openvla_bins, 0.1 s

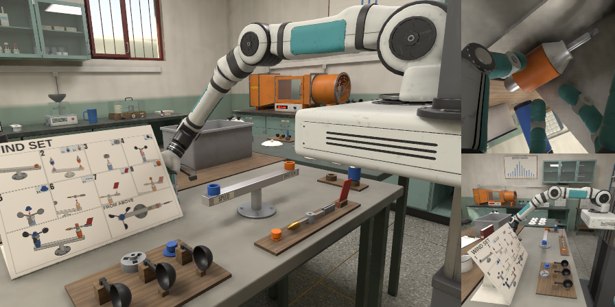R -265 125 968, -49 82 -30, -55 -55 -63, 47, tips 0 -32 147, 111 -36 131, 18 26 147, -18 26 147, -111 -36 131. Base. Camera 380, -3 -97 -22

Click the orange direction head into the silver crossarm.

126 131 127 128 128 128 76 128 128 128 128 128 128 128 128 128 128 128 128 128 128 128 128 128 128
